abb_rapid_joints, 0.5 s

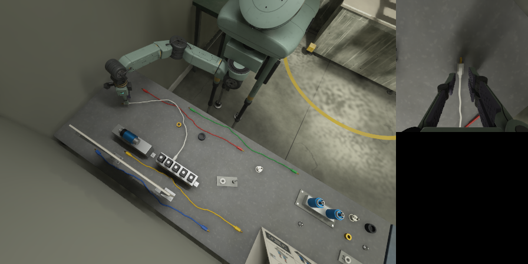R joints 82 101 -80 71 -86 98 38, 666 -457 51, 7 -8 -99, -75 -67 0, 27. Torso joints 579. Base. Camera 941 140 968, -34 -14 -93, -54 84 7
MoveAbsJ [82.1,101.0,-80.2,70.6,-86.4,97.9,37.8], vmax, fine, tool0;
g_MoveTo 27.5;
Set_torso [578.7];
Set_base [0.0,0.0,0.0];

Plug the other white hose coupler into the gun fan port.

MoveAbsJ [82.0,99.1,-82.1,72.0,-88.0,95.9,40.9], vmax, fine, tool0;
